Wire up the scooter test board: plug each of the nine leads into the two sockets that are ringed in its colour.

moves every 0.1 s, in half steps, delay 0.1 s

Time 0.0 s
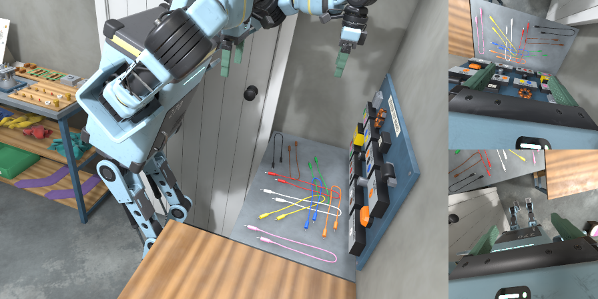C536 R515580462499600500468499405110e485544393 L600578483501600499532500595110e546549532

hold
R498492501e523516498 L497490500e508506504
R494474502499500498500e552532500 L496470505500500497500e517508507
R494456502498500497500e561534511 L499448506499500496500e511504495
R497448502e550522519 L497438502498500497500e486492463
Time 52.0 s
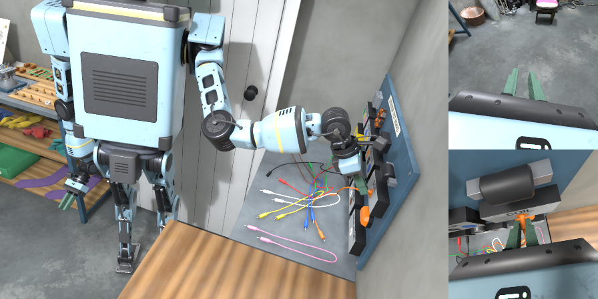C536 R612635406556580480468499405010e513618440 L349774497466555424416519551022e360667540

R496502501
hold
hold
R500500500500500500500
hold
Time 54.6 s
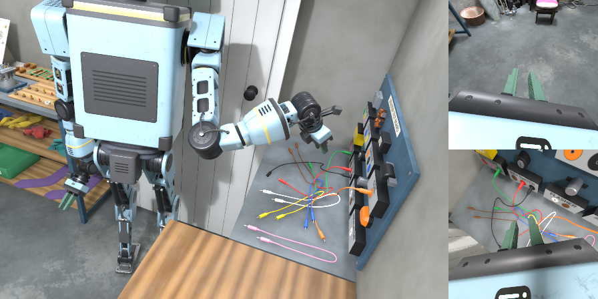C536 R601647472550582528550499414022e504632447 L349774497466555424416519551022e360667540

R497560610500450503500e532528524
R499560606500450503500e536524523
R502560606498448504500e546520524
R502558606497448502500
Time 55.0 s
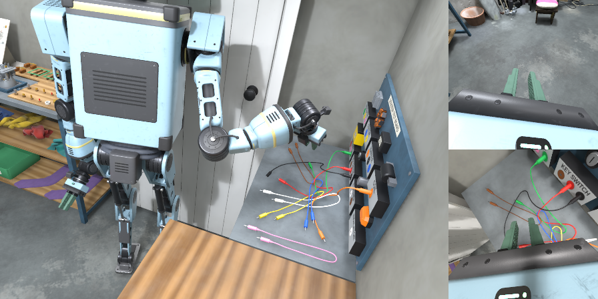C536 R600661496533583544579500439022e512638452 L349774497466555424416519551022e360667540

R502558606498448501500
R499560606498448501500
R496560606497450502500
R495560604496452501500
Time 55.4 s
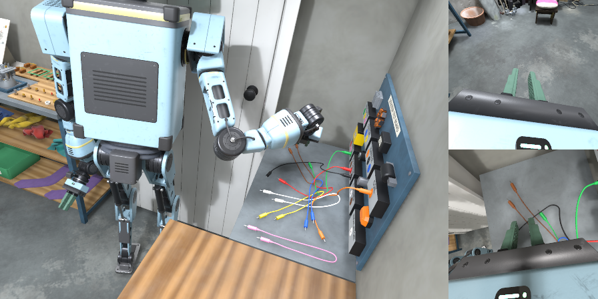C536 R600674520513584552597501475022e525640459 L349774497466555424416519551022e360667540

R494556595497456500500
R494552578498462501500
R495542548498474501500
R498528521499486498500
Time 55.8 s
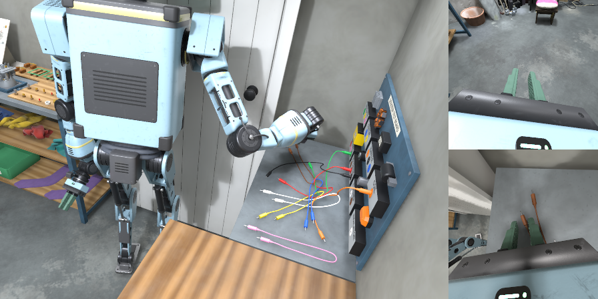C536 R599685536497585552600501503022e535642467 L349774497466555424416519551022e360667540

R497514507
R498502501500500500500
hold
hold
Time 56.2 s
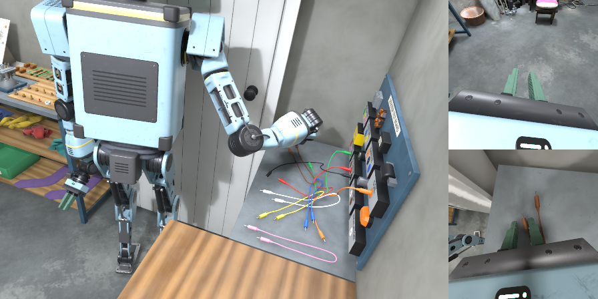C536 R598687537497585552600501505022e535642468 L349774497466555424416519551022e360667540

R502514499493494500500
R501528502487488499500
R501538502487488499500
R500542500490492500500
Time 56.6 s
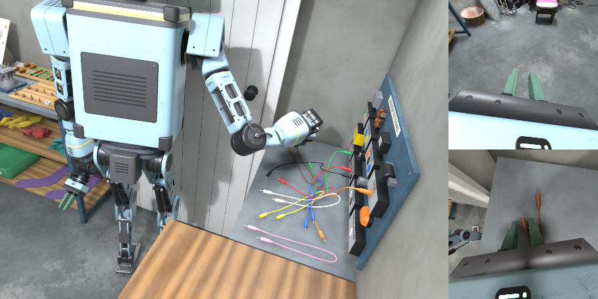C536 R599692537494589546599501511022e539642469 L349774497466555424416519551022e360667540

R499536498494496499500
R499524498e494512509
R500512497
R500504500
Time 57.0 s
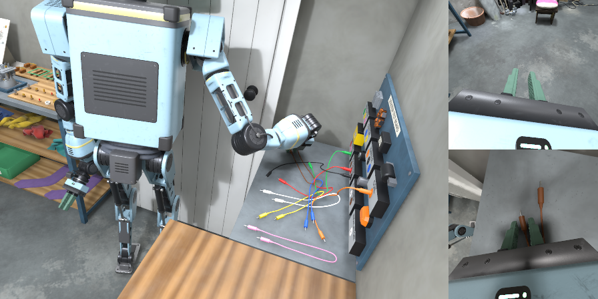C536 R598698537493590543599501513022e538643471 L349774497466555424416519551022e359667540

hold
R500500500500500500478
hold
hold
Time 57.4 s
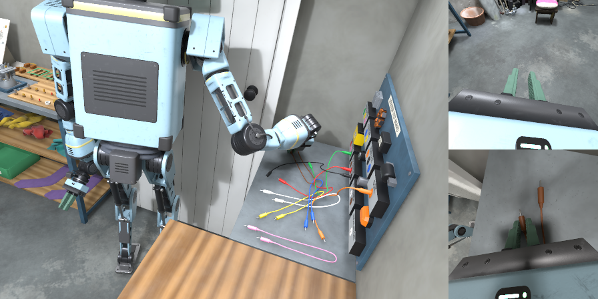C536 R598698537493590543599501513010e538643471 L349774497466555424416519551022e359667541

hold
hold
hold
R502482499500502500500
R503462498500508500500
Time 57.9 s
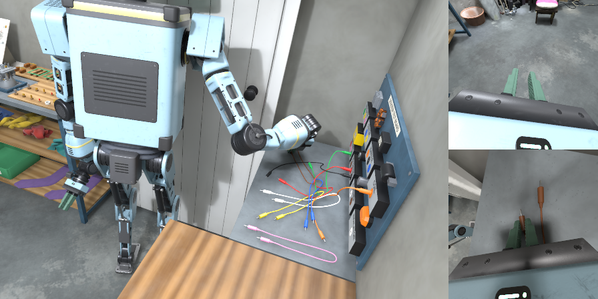C536 R599697537494590543599501513010e538643471 L349774497466555424416519551022e359667541

R510444486503528500500
R517436468503550500500
R525434456504566499500
R529440450504574499500
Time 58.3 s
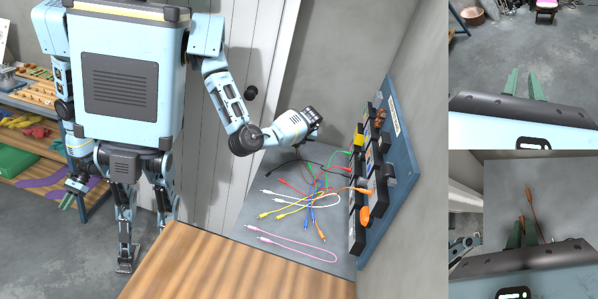C536 R602683531509589544598501479010e533642466 L349774497466555424416519551022e359667541

R532444448504576499500
R535448449503578498500e473514500
R541454444503578498500e481520511
R546462441502578496500e493516515
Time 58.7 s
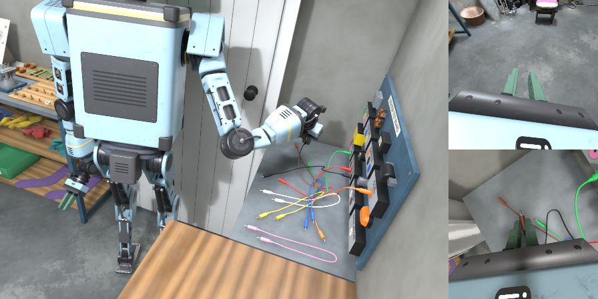C536 R610672519534588534570500429010e527645465 L349774497466555424416519551022e360667540

R553472440502578496500e506516523
R557482442502578496500e516516530
R556496444502578496500
R554508445499578496500
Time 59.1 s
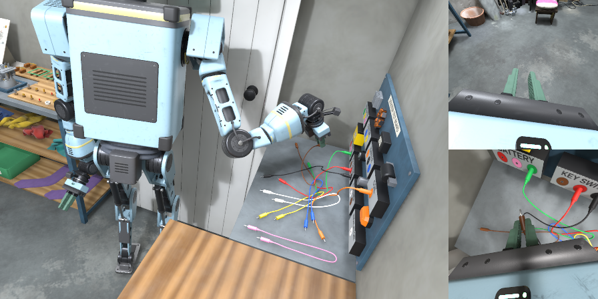C536 R622668507550586509518500402010e530648471 L349774497466555424416519551022e359667541

R545528449498572497500
R538542456499564496500
R542536466499544496500
R548524474499524498500
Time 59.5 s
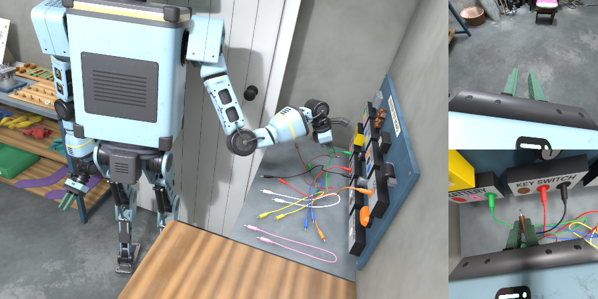C536 R632675497551585485472500404010e535651480 L349774497466555424416519551022e359667540

R541512481498510501500
R529506489
R515502494
R504500499
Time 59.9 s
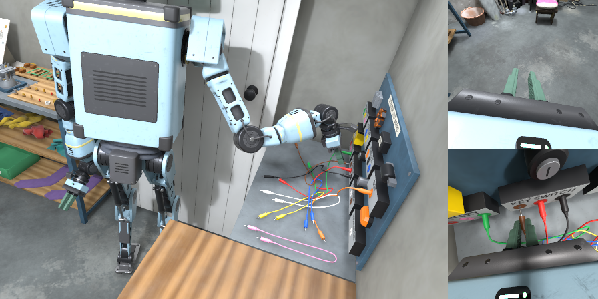C536 R638676494550585482468499405010e540649482 L349774497466555424416519551022e359667540

hold
hold
hold
hold
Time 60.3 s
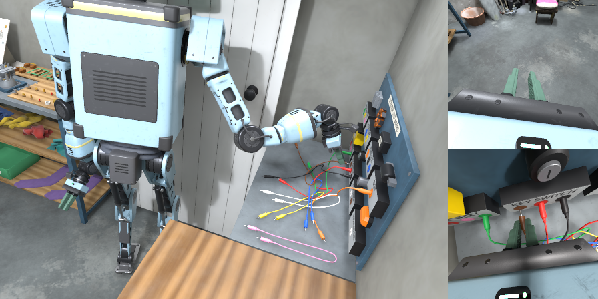C536 R638676494550585482468499405010e540649482 L349774497466555424416519551022e359667540

hold
hold
R502500499
R508500497500500497500
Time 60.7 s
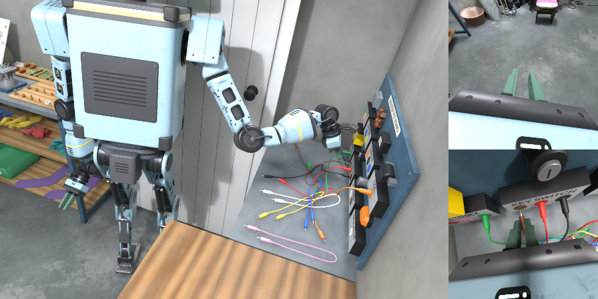C536 R638676494550585482468499405010e540649482 L349774497466555424416519551022e359667540

R509500496
R509500496
R512500496
R514498495
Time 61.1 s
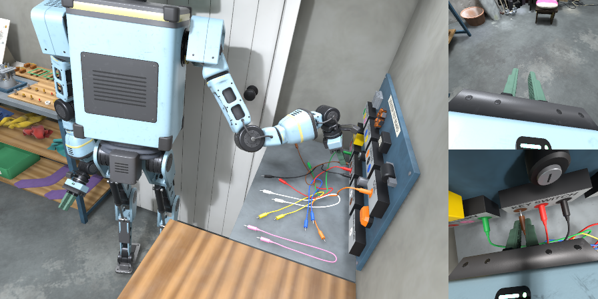C536 R640677493550585482468499405010e541649482 L349774497466555424416519551022e359667540

R514498495
R518498495499500498500
R521498492
R524500493
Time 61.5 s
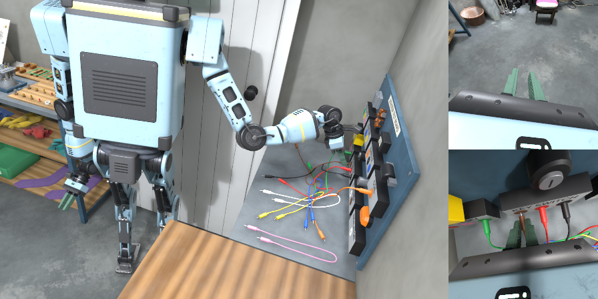C536 R641676493549585482468499405010e543648483 L348774497466555424416519551022e359667540

R526500492499500496500
R504504499500500500500
hold
hold
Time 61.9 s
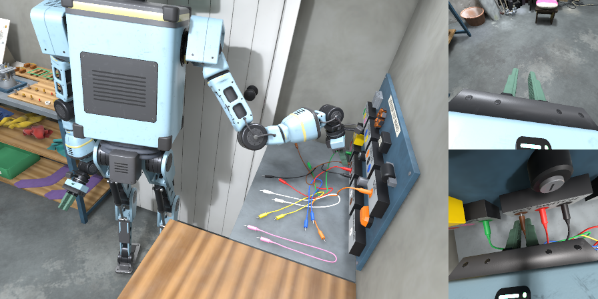C536 R641676493548586483468499405010e543647483 L349774497466555424416519551022e359667540

hold
hold
R497506500
R496506501
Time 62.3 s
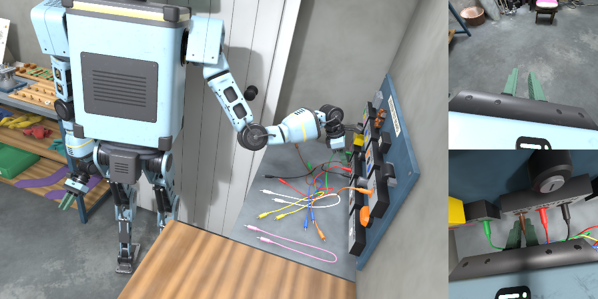C536 R641676493548586482468499405010e543648483 L349774497466555424416519551022e359667540

R494506502
hold
hold
R497506500
R502506499
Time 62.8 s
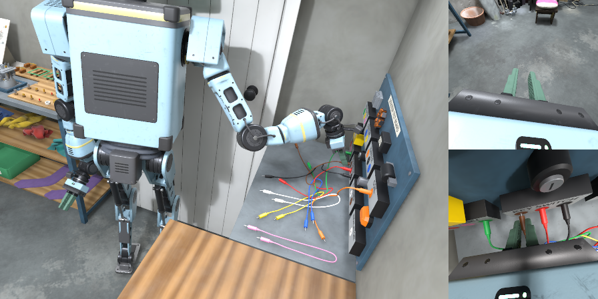C536 R641676493549585482468499405010e543648483 L349774497466555424416519551022e359667540

R508506497
R514506495
R517506493
R521506492
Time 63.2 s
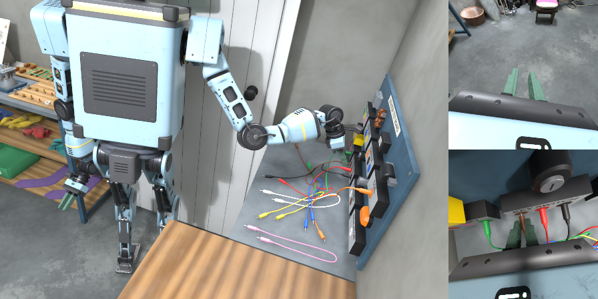C536 R641676493548586482468498405010e544647483 L348774497466555424416519551022e359667540

R523506491
R526504492
R527504490
R529504489
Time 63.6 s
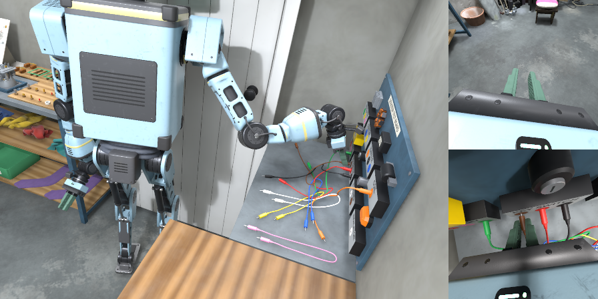C536 R641676493546587483468498405010e545646483 L348775497466555424416520551022e359667540

R531504488
hold
hold
hold
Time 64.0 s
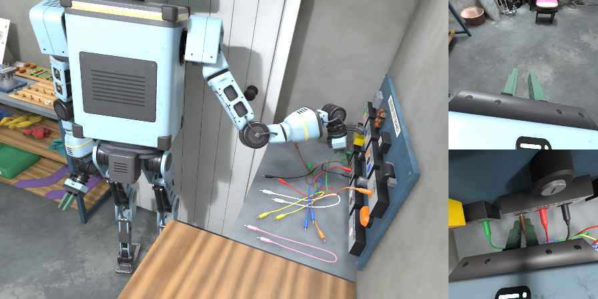C536 R641676493545588483468498405010e545646483 L348775497466555424416520551022e359667540

R521504492
R509504496
R503504498
R497506500
R496506501
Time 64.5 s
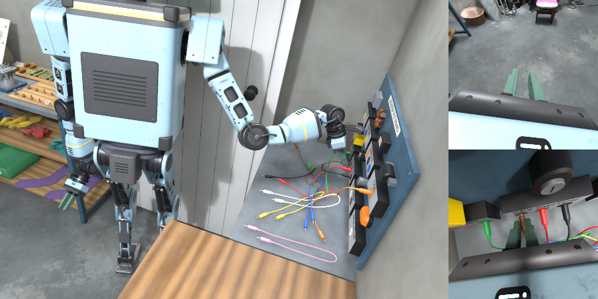C536 R641676493548586483468499405010e543648483 L349774497466555424416519551022e360667540

hold
hold
R497504500500500500510
R499504498500500500507
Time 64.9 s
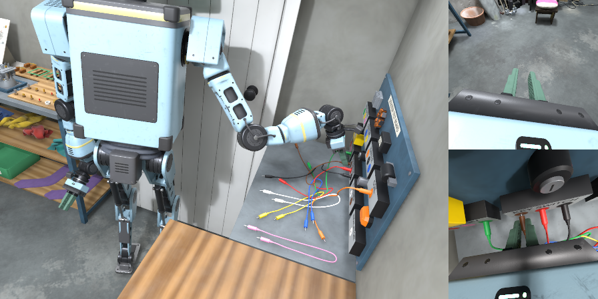C536 R641676493549586482468499405016e543648483 L349774497466555424416519551022e359667540

hold
hold
hold
R500500500500500500483
hold
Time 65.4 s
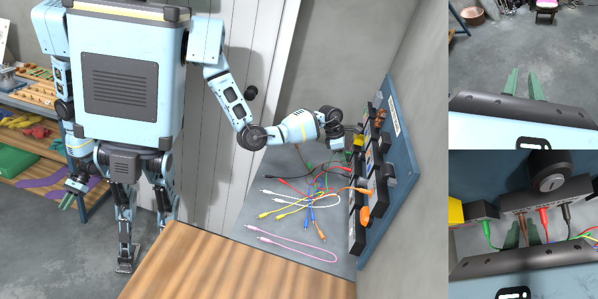C536 R641677493549585482468499405012e543648483 L349774497466555424416519551022e359667541

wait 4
R502500499
R508500497
R511500495
R515500494
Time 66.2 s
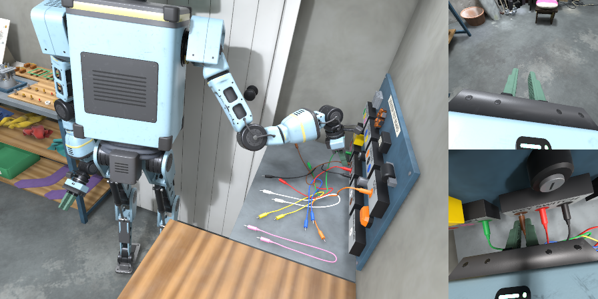C536 R641677493548586483468499405010e543647483 L349774497466555424416519551022e359667540

R520500493
R523500491
R527500490
R529500489498500497500
